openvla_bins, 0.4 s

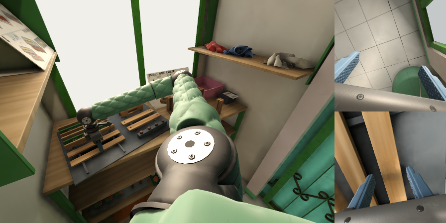R -385 194 786, 0 83 56, 66 42 -62, 58. L -528 729 5, -11 89 44, 7 -44 90, 110. Base. Head -72 34. Camera 658, 1 -83 -56

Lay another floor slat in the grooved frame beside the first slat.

128 142 137 128 128 128 134 128 128 128 128 128 128 255 128 128 128 128 128
